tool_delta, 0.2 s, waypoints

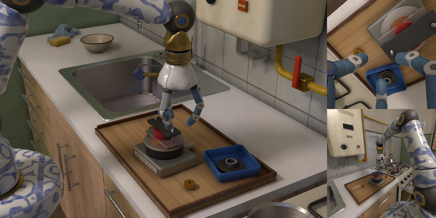R 23 496 951, -2 100 0, 56 2 83, 47, tips 0 -31 147, 27 16 147, -27 16 147. Base. Camera 660, -1 44 90, 100 2 0

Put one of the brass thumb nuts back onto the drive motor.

R461473523500499457489t500505500i495497499m505498499
